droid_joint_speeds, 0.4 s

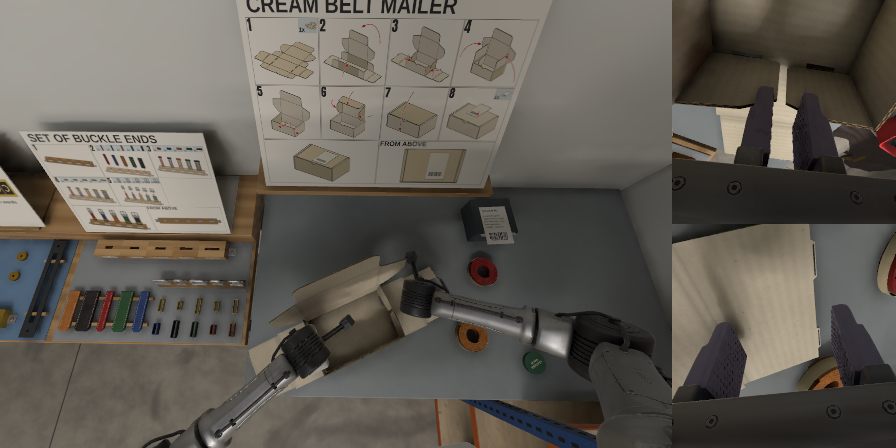R joints 17 41 -73 102 11 -92 51, 302 -281 45, 13 -47 -87, 24 -84 49, 68. L joints -4 19 -56 113 7 -95 -16, 207 52 84, 1 -1 -100, -96 -27 0, 19. Torso joints 583. Base. Head -8 69. Camera 215 -7 886, 36 -5 -93, -14 -99 0

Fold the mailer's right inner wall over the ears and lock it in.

[-0.03, 0.50, 0.31, 0.05, 1.17, 1.07, -0.61, 0.70, 0.00, 0.01, 0.00, 0.01, 0.00, 0.00, 0.00, 0.78, -0.001, 0.000, 0.000, 0.000, 0.00, 0.00]
